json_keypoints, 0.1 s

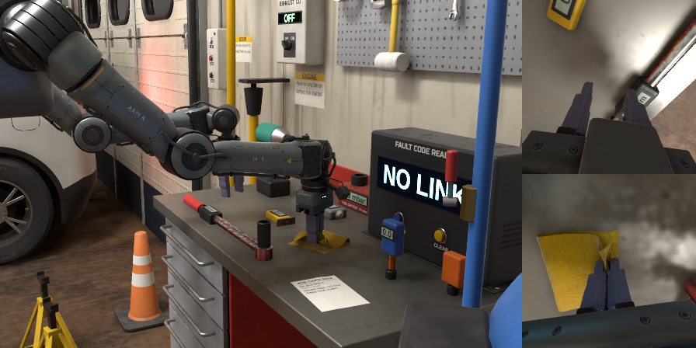R 640 -290 31, 4 1 -100, -96 -27 -4, 7. L 615 35 88, 10 2 -99, -98 -16 -10, 42. Base. Camera -269 -1281 493, 58 78 -22, 80 -60 0
{"right": {"points": [635.3, -291.2, 151.0, 652.3, -286.2, 31.5, 626.8, -293.5, 30.6]}, "left": {"points": [602.9, 32.5, 207.1, 584.6, 29.7, 84.6, 645.4, 39.6, 90.9]}, "base": [0.0, 0.0, 0.000]}

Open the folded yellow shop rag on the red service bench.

{"right": {"points": [636.8, -291.1, 172.9, 651.8, -286.8, 53.5, 632.6, -292.2, 52.6]}, "left": {"points": [603.2, 32.3, 207.4, 584.9, 29.4, 84.9, 645.8, 39.4, 91.2]}, "base": [-0.1, -0.1, 0.000]}
